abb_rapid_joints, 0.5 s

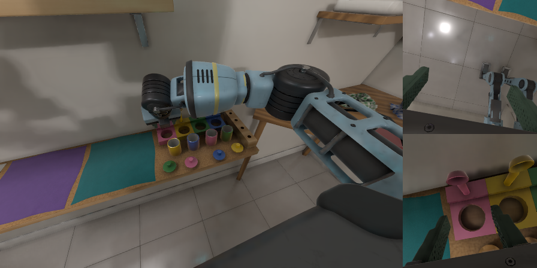R joints 128 15 -94 87 -117 78 -104, 644 -30 96, 51 0 -86, -2 -100 0, 58. L joints 29 113 30 128 122 -94 46, 353 352 240, 0 0 -100, 0 -100 0, 110. Torso joints 288. Base. Head -20 46. Camera 225 -28 440, 65 -24 -72, -35 -94 0
T_ROB_R: MoveAbsJ [127.8,15.3,-94.2,87.0,-116.5,78.2,-103.5], vmax, fine, tool0;
T_ROB_R: g_MoveTo 57.9;
T_ROB_L: MoveAbsJ [29.1,112.6,29.9,127.7,122.3,-93.6,45.9], vmax, fine, tool0;
T_ROB_L: g_MoveTo 110.0;
Set_torso [288.4];
Set_base [0.0,0.0,0.0];
Set_head [-20.2,45.9];

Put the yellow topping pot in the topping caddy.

T_ROB_R: MoveAbsJ [127.8,19.8,-91.5,98.1,-107.5,85.0,-99.6], vmax, fine, tool0;
T_ROB_L: MoveAbsJ [29.0,112.7,29.9,127.7,122.3,-93.6,45.9], vmax, fine, tool0;
Set_base [0.0,0.2,0.0];
